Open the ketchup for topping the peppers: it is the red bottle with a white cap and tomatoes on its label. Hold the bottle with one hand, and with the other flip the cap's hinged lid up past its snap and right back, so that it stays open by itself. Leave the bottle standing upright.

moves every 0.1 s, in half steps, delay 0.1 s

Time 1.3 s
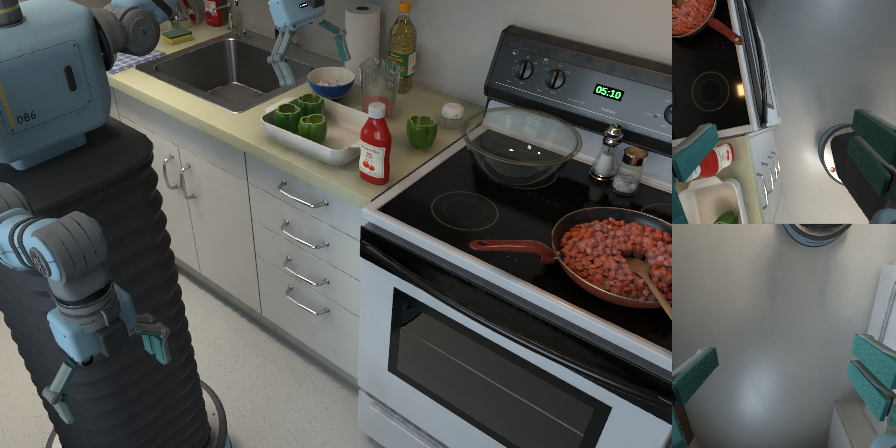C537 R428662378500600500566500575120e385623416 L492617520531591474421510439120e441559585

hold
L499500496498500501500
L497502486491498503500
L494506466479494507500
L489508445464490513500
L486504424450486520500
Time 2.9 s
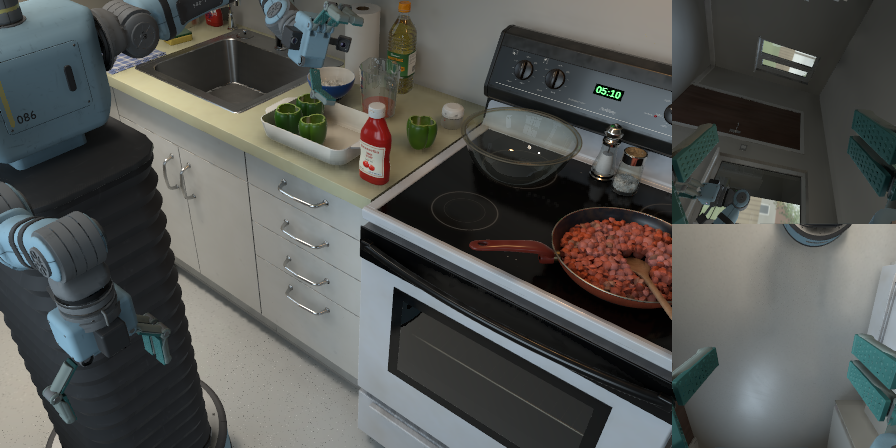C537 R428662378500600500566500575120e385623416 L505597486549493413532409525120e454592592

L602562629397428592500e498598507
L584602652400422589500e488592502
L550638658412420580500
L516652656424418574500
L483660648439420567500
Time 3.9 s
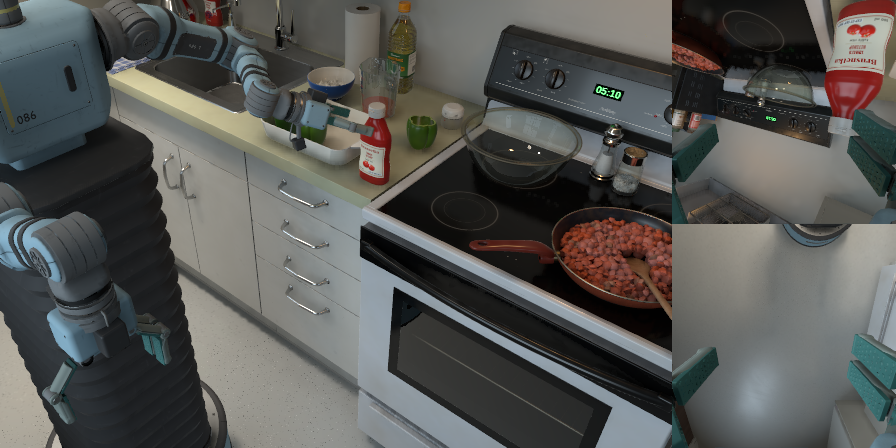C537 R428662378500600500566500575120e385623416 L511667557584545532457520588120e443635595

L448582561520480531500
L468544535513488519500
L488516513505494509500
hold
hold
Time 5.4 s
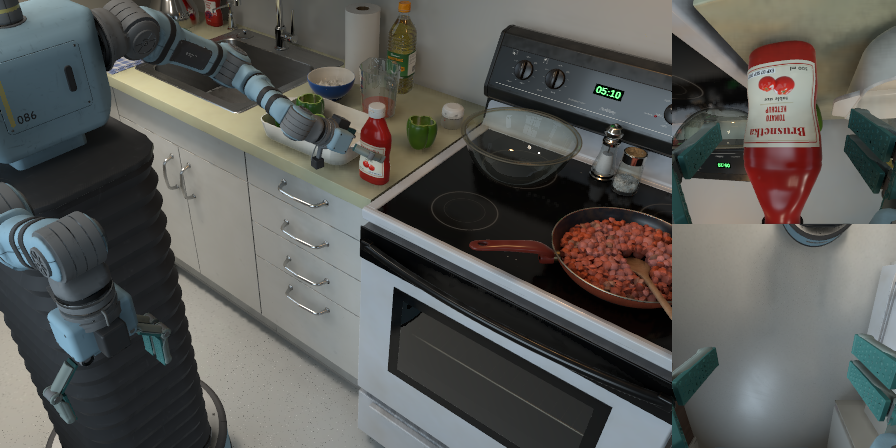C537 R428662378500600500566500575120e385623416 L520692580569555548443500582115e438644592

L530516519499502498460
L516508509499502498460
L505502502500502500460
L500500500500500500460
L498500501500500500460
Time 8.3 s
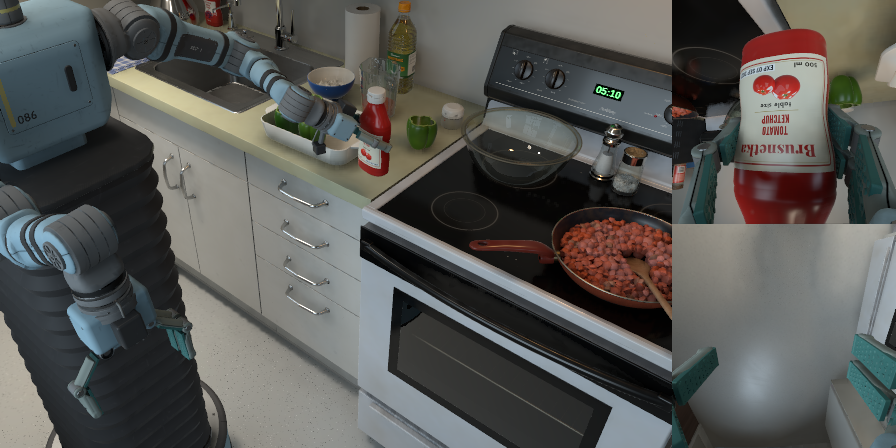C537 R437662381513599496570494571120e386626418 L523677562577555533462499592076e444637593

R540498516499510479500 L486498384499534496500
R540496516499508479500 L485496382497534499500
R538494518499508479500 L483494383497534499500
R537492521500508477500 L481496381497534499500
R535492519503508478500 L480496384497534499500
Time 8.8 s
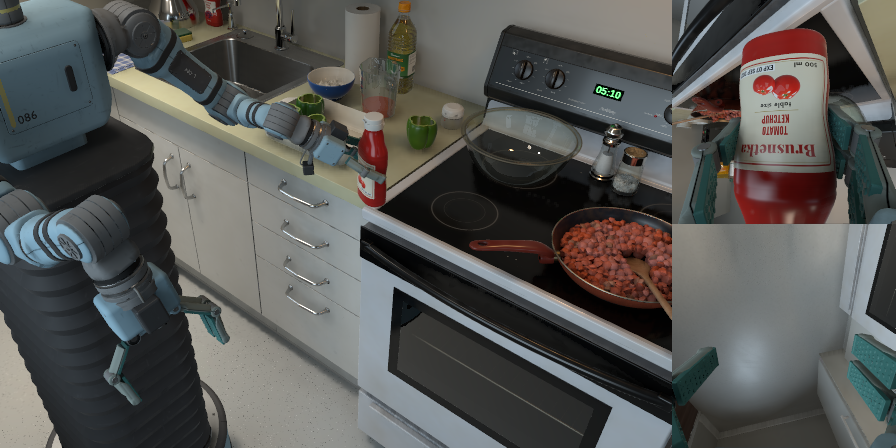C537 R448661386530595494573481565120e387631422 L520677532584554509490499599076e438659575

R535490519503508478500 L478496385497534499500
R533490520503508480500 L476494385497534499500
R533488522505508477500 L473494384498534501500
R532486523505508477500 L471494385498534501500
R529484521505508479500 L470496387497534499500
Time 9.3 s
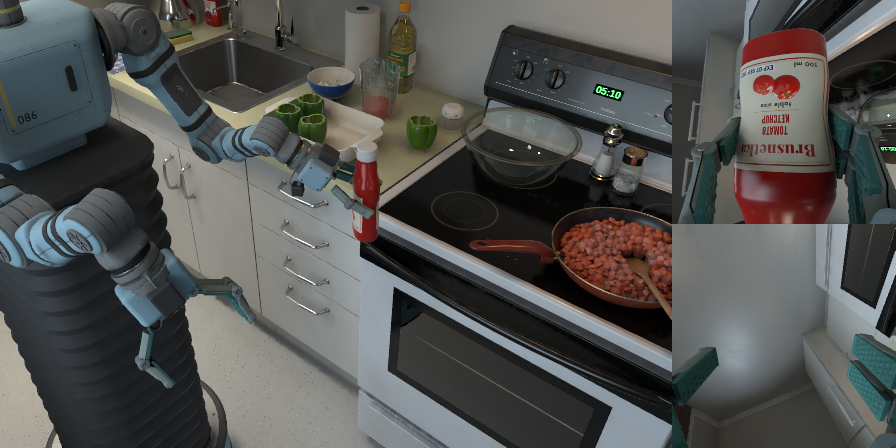C537 R457659391548588493573465559120e387636427 L515677502582555485519498598076e432670553

R527482522506508481500 L468496386497534499500
R525482523505508479500 L466494387498534501500
R523480524507508478500 L464494388498534501500
R523480524508506480500 L464494388497536499500
R523478522508506480500 L462494388496536499500
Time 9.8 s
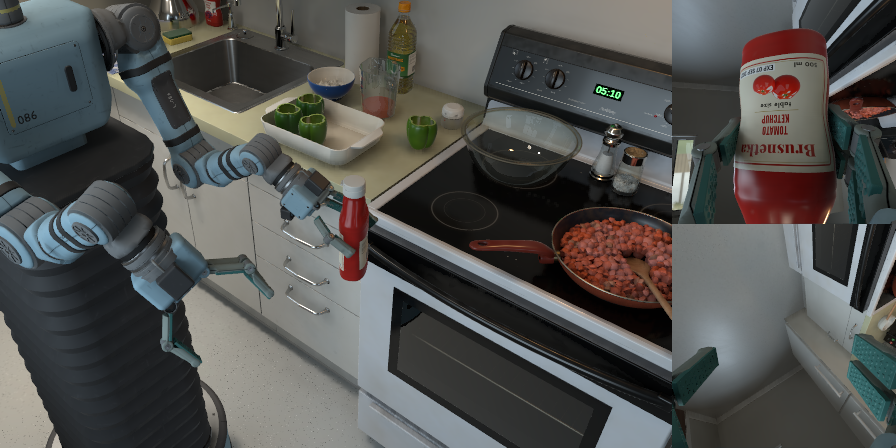C537 R465654397562578494569448550120e387640431 L508678472575555462547498588076e426673532

R521478522510506480500 L462494393496534501500
R519476523510506480500 L459494391498534501500
R516476522510506480500 L459494391498534501500
R514476522510506480500 L457494392498532501500
R514474522510506480500 L457492392498532501500
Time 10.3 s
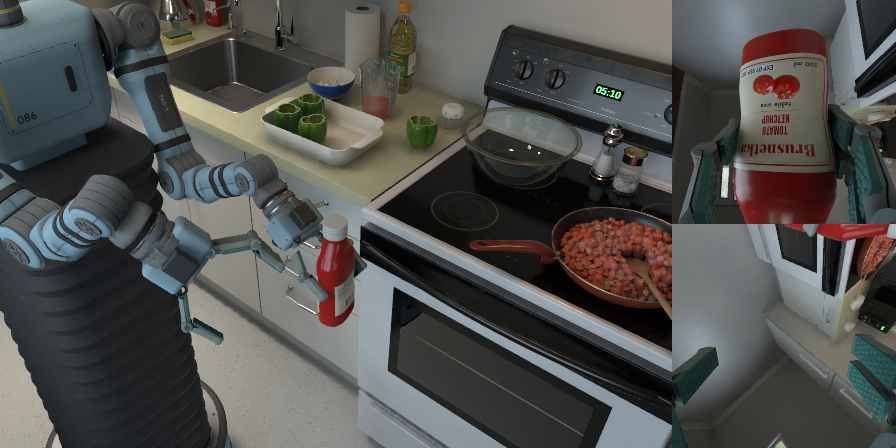C537 R470648403575566496562433541120e387643435 L499678443560555442571498571076e423669515

R512474521510506481500 L458492396498534501500
R511474519511506483500 L457492397498534501500
R509476520511504483500 L457492398498532501500
R507476519509504484500 L458492400496530501500
R505480513506504487500 L464492417496526499500
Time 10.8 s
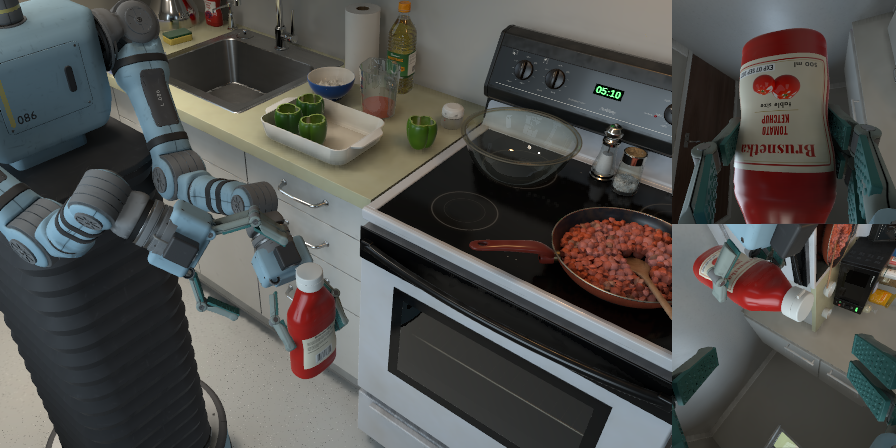C537 R474642408584554497552420531120e387646439 L489678414540556427588499547076e425660500

R504484511507502491500 L470490434497522499500
R502486512506502492500 L475490449498518501500
R501488510504502492500 L483490464498512501500
L489492481498508501500
hold
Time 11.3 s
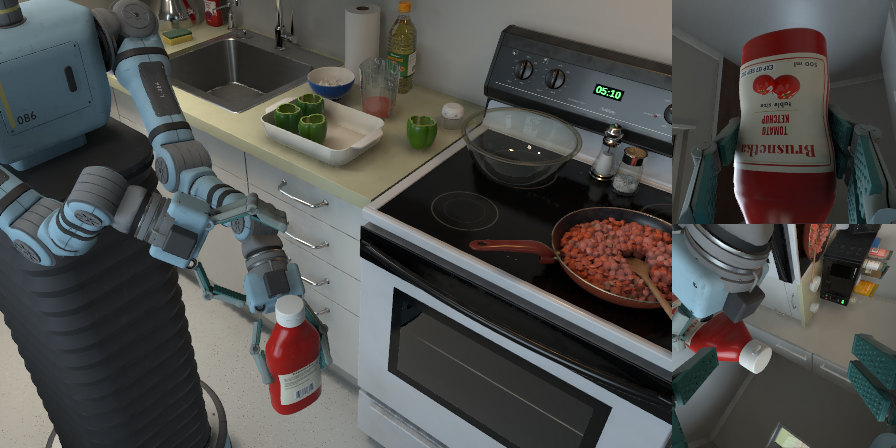C537 R475638411588547497546415525120e387648442 L484678399528555421594499533076e430649492

hold
hold
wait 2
R496496501 L498494501
L498492501
R497498503
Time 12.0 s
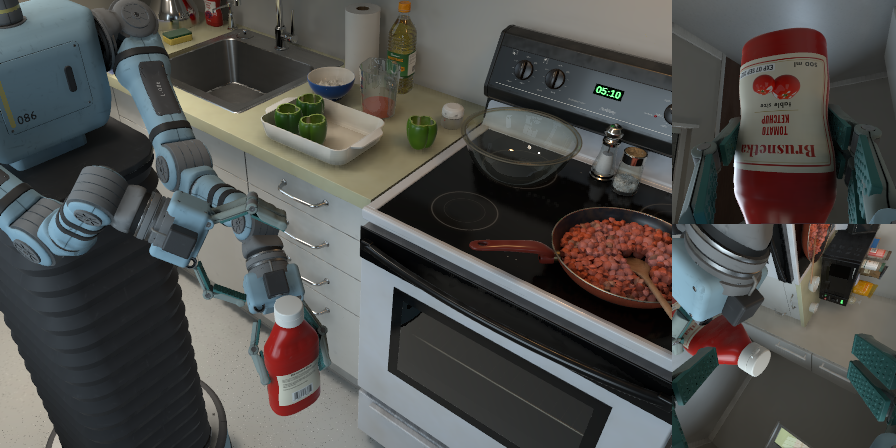C537 R475638411588547498546415525120e387648442 L483678399527555421595500532076e430649492

R497498503
hold
hold
R517502500
R535504496
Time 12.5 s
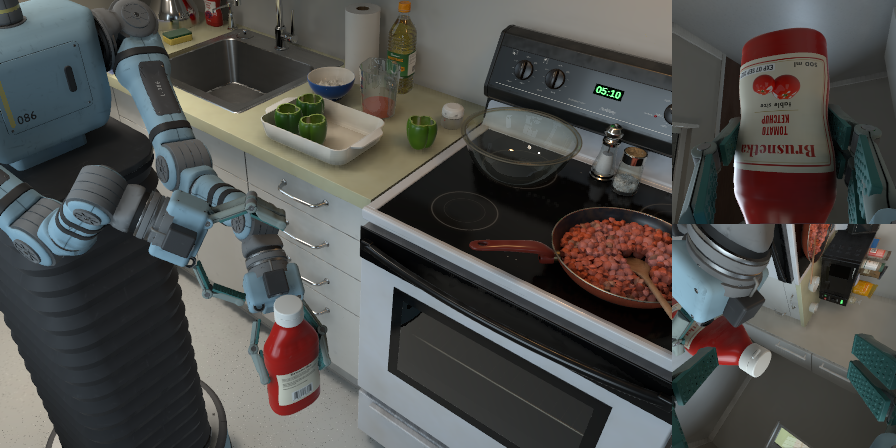C537 R475638411588547498546415525120e387648442 L483677399527555421595500532076e430649492

R539504497
R535502496
R526500497
R518496498
R510490499
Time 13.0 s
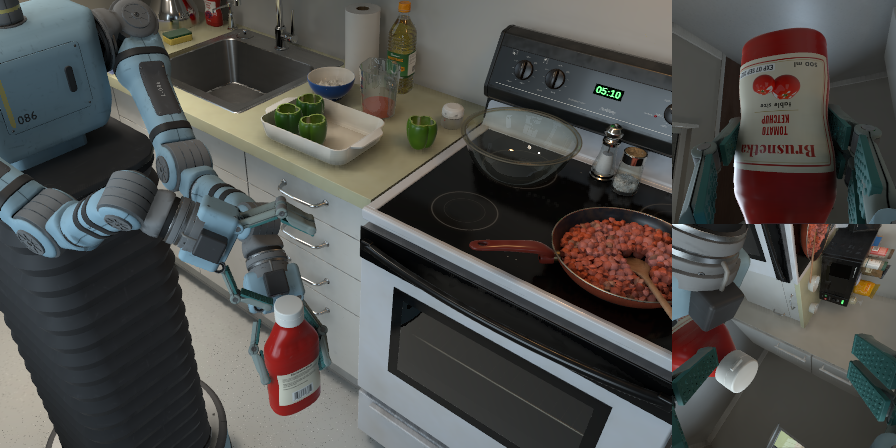C537 R485639410588547498546415525120e390642440 L483677398527555421595500532076e430649492

R504486501
R501484502
R500484500
R502480499
R506476498
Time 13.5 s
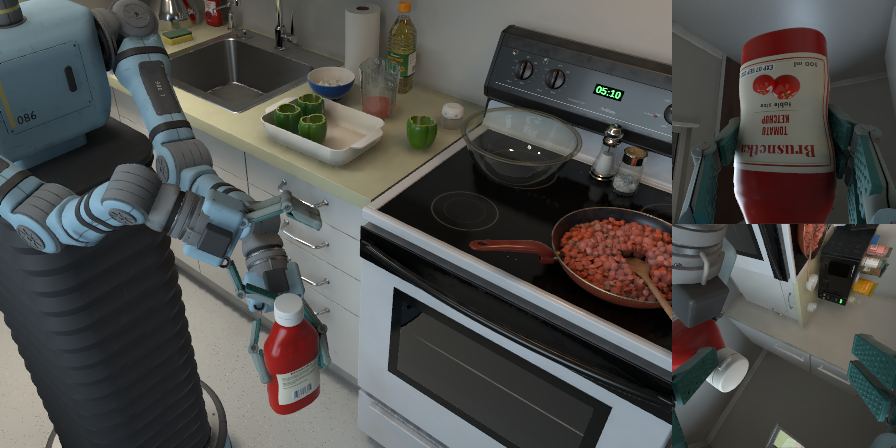C537 R486636409588547498546415525120e391639439 L483677399527555421595500532076e430648491

R510476492
R514476485
R517474477 L498496501499500498500
R519476470
R521486463
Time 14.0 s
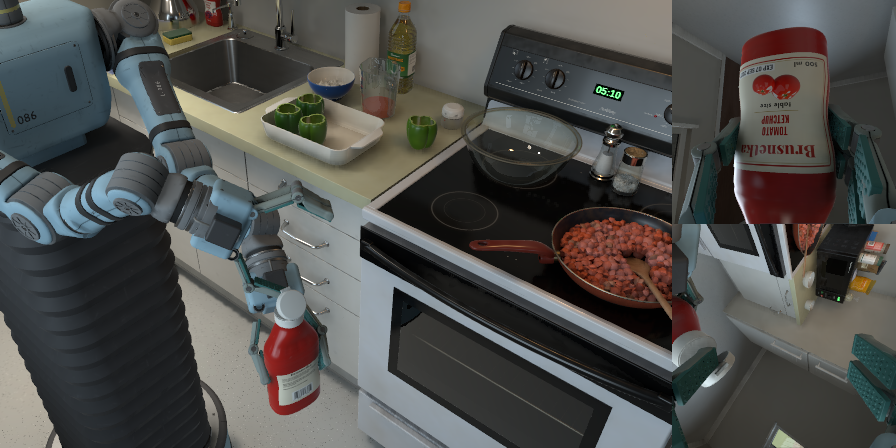C537 R491630405588547498546415525120e394632435 L483677398527555421595499532076e430649491

R522498460
R518506468
R514510474
R507508485
hold
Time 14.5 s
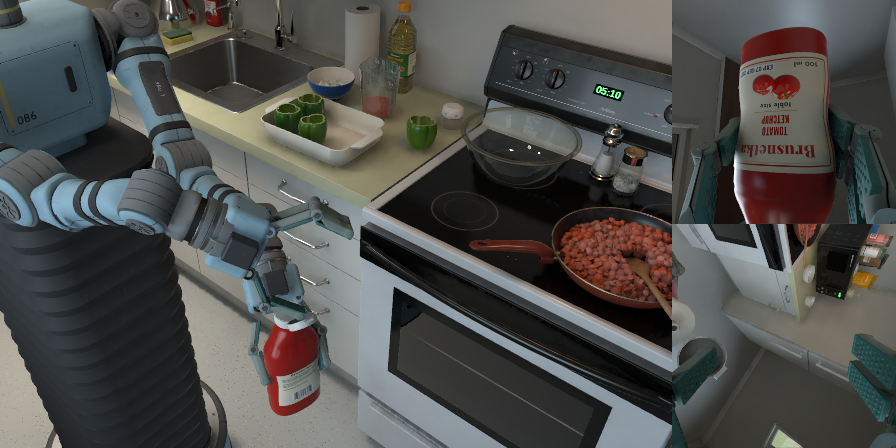C537 R496631396588547498546415525120e395618428 L483677398527555421595499532076e430649491

hold
R497498503500500500500
R496494501
R490478501
R478460499 L499496504500498500500
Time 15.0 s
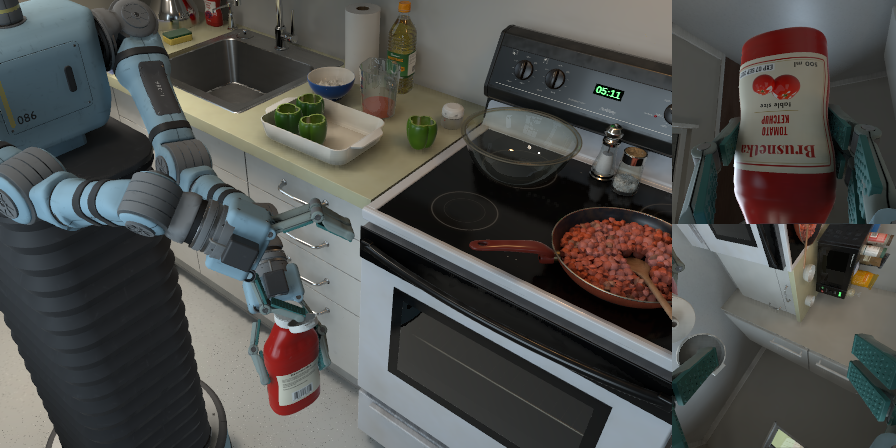C537 R496630396588547498546415525120e395617427 L483677398527555421595499532076e430649491

R455458493 L502494518500494500500
R431468484 L508494535500490500500
R412480480 L516496558500484500500
R410490479 L524496574500478500500
R412494479 L531496593499472498500
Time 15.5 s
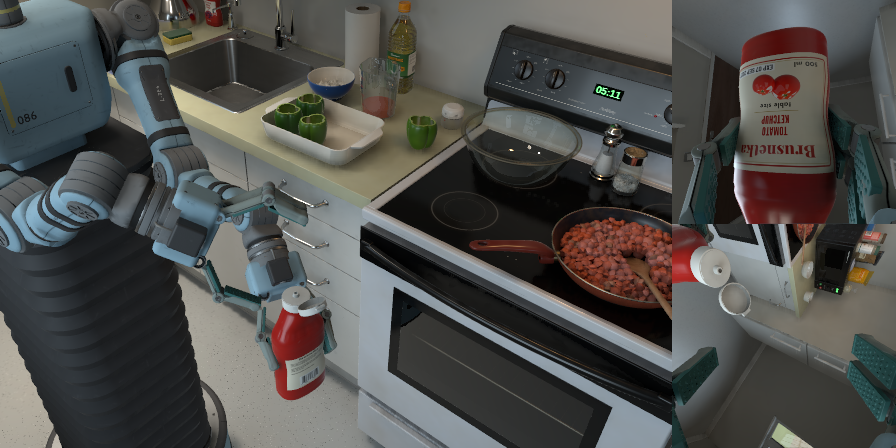C537 R480622392588547497546415525120e390627425 L486677408534555424591500541076e428654495

R421494482 L537498604500470500500
R435496485 L540500611500468500500
R454498489 L540498611502466499500
R475498494 L540498611502466499500
L538498607500466500500
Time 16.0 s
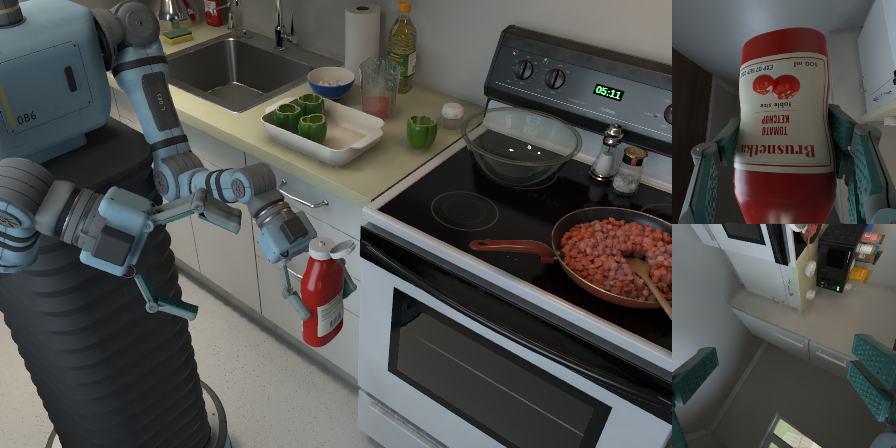C537 R463621388589546497546415525120e380636418 L495677435554555436577500564076e423666509

L540498611500466500500
L539498614502466499500
R496498501 L537498614502466499500
R496498501 L534496613502466499500
L533496616501464497500
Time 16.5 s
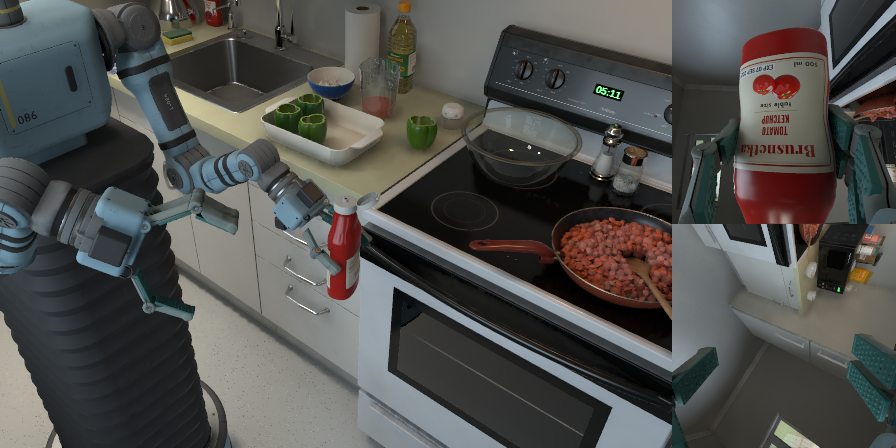C537 R463621387588547498546415525120e380636417 L505677465570555454554501584076e424672525

L532498614501464497500
L531498616502464499500
L529496615502466499500
L529496615502466499500
L526496614504466499500
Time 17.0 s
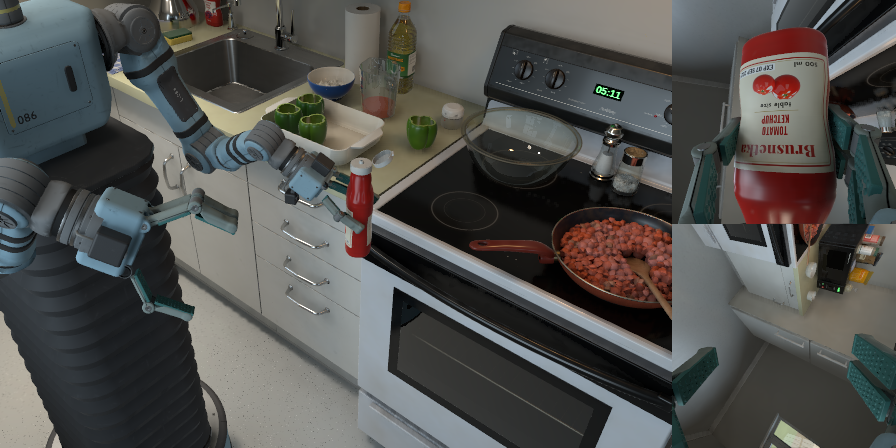C537 R463621387588547498546415525120e380636417 L513676495580555477527502596076e429672546

L524496615504466499500
L522496613502466499500
L520496614502466499500
L517496613502466499500
L515496612504468499500
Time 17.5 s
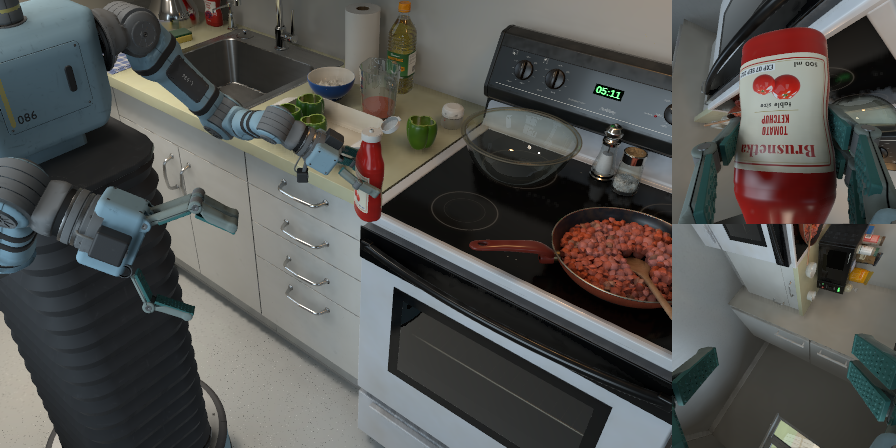C537 R463621388588547498546415525120e380636417 L519676524583555501498502600076e436664568

L513494612504468499500
L510494611503468501500
L509494609503468501500
L509496607504468499500
L507494604504470499500
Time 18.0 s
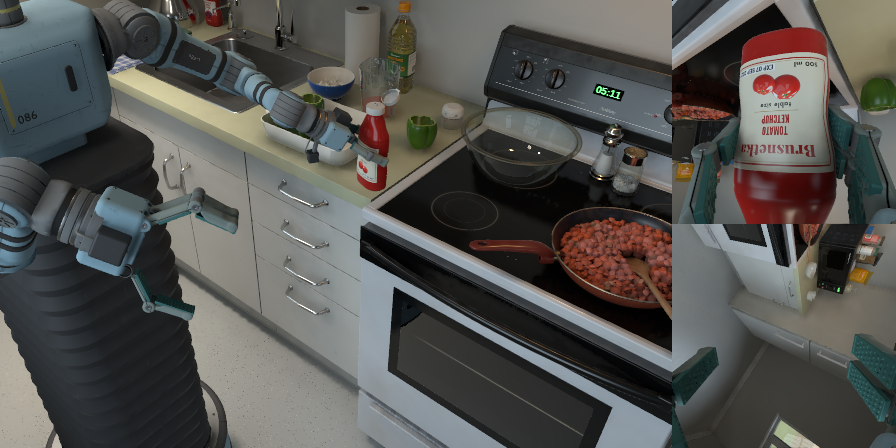C537 R463621388588547498546415525120e380636417 L522677553580555524471501596076e442646587

L507494602503470501500
L508496599503470501500
L506506593502472499500
L504520583502476499500
L500540553503484501500
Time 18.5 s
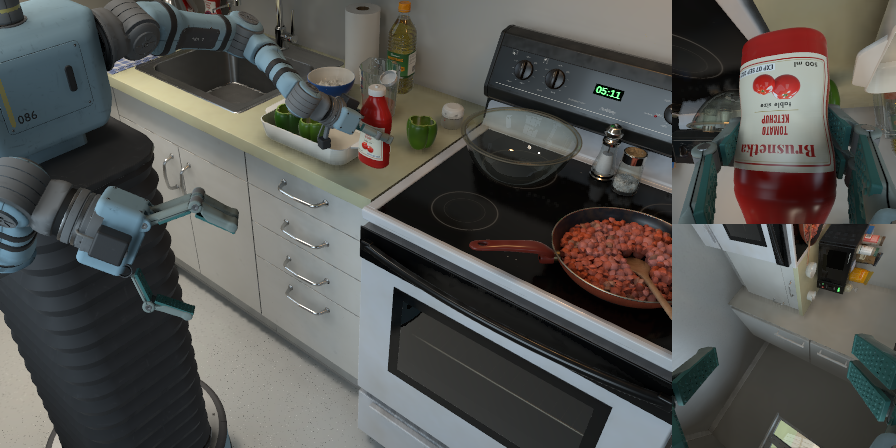C537 R463621388588547498546415525120e380636417 L525679578572555543448501585076e446627596

L496552525
L496552506
L496546499501498497500
L496536499
L496526501
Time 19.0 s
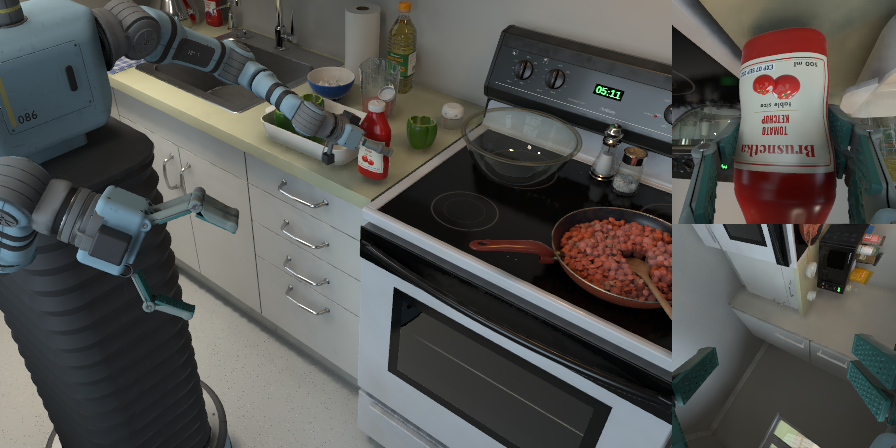C537 R463621388588547498546415525120e380636417 L525692583569555548443500582076e440642592

L496512501
hold
hold
L498498501
hold
hold
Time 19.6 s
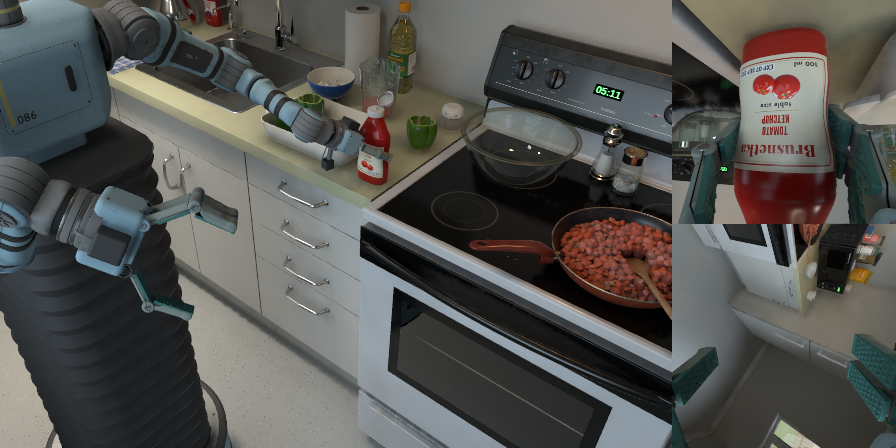C537 R463621388588547498546415525120e380636417 L525695583569555547443500582076e439646590

R499500498
hold
hold
R497500499
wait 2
L500500500501500502524
hold
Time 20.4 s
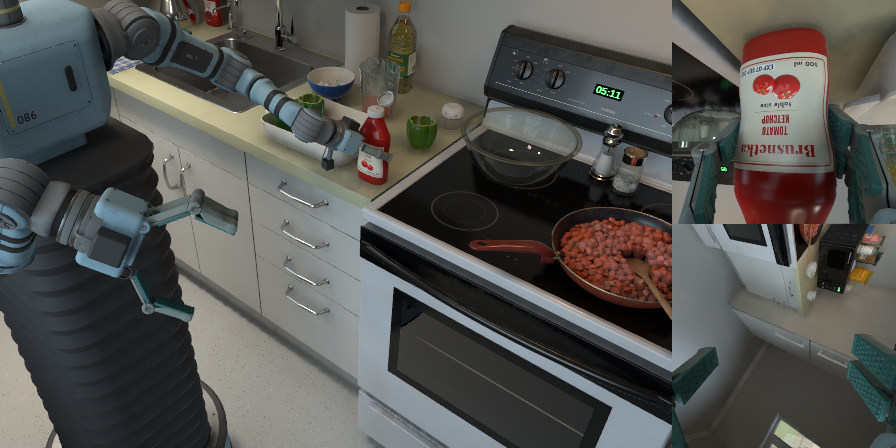C537 R463621387588547498546415525120e380636417 L525695584569555547443500582076e439646590

hold
hold
hold
hold
L491496493500502500511
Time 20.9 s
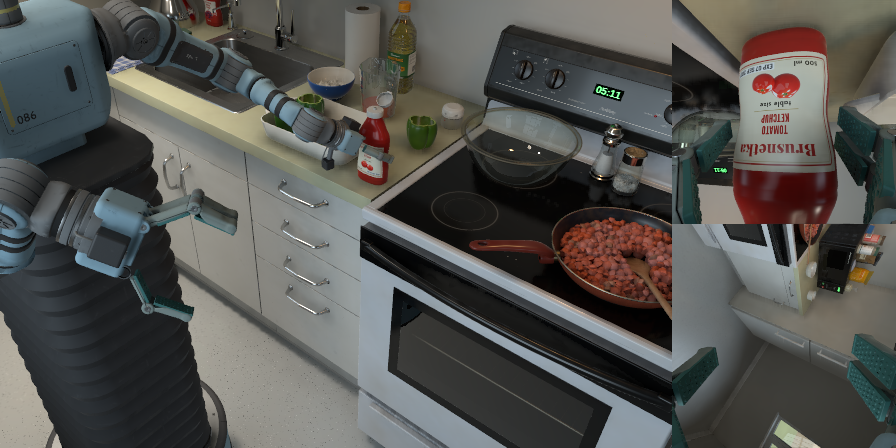C537 R463621387588547498546415525120e380636417 L525695584568555548443500582100e439646590

L475488479
L458478466500500500511
L443470459500500500500
L435466455500500500503
L433464454
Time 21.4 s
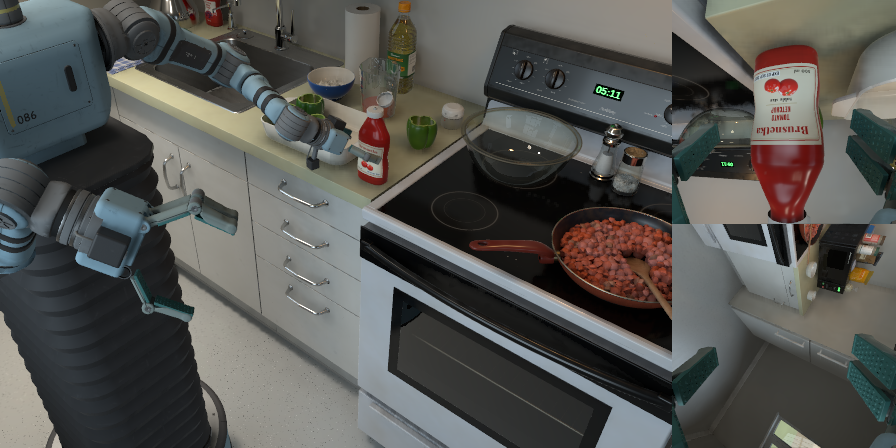C537 R463621387588547498546415525120e380636417 L515690576569555546444500583119e437644593

L439466460
L451472471
L470480481
L487490492
hold
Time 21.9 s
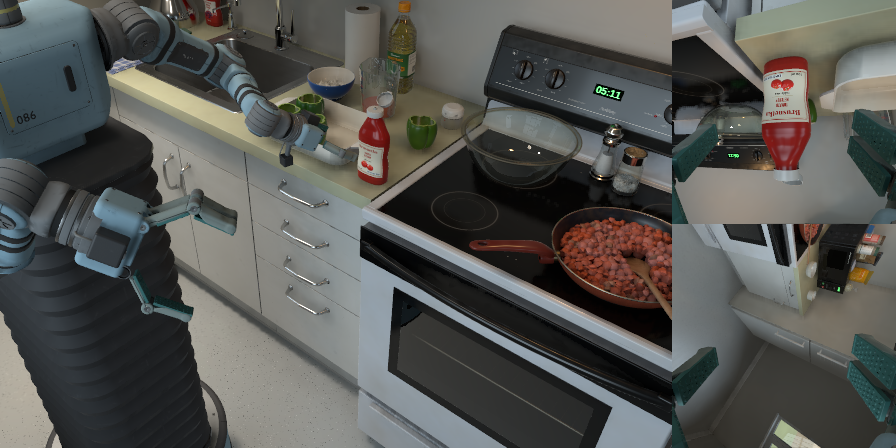C537 R463621387588547498546415525120e380636417 L502682567569555546444500583120e435645594

hold
L500500500
hold
hold
hold
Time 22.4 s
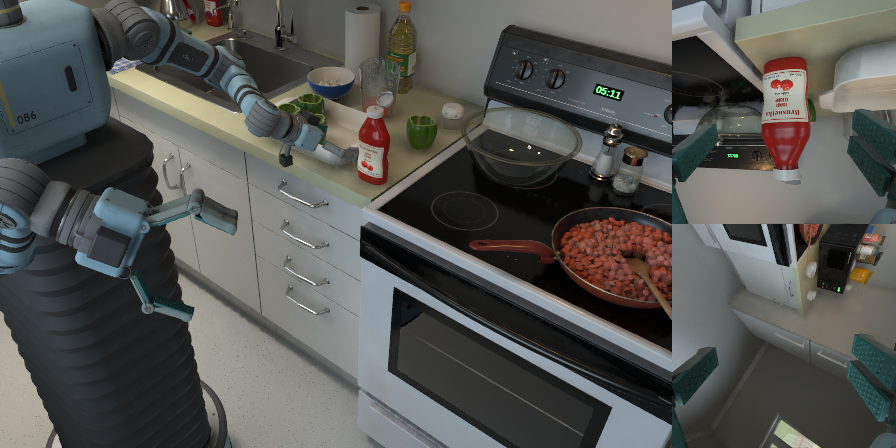C537 R463621387588547498546415525120e380636417 L502683567569555547444500583120e435646593

hold
hold
hold
hold
hold
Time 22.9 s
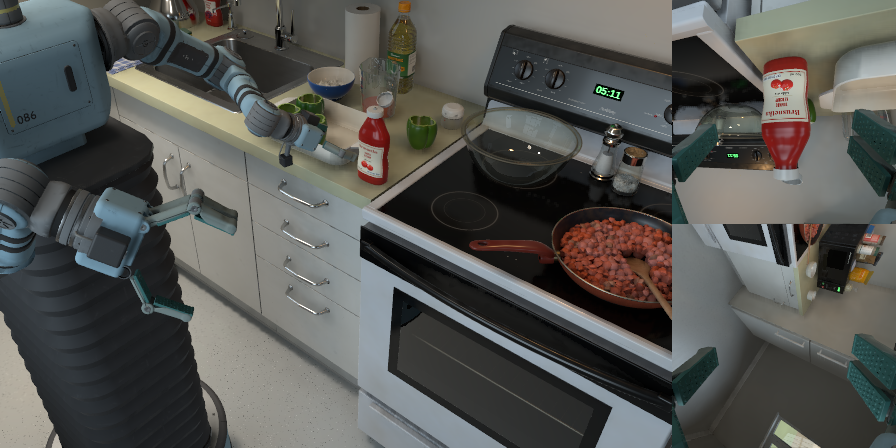C537 R463621387588547498546415525120e380636417 L502682567569555547444500583120e435646593

hold
hold
hold
hold
hold
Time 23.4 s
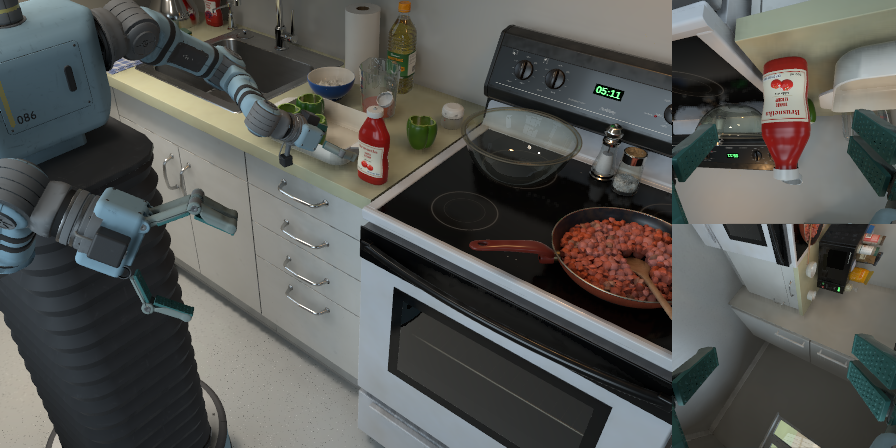C537 R463621387588547498546415525120e380636417 L502682567569555547444500583120e435646593

done
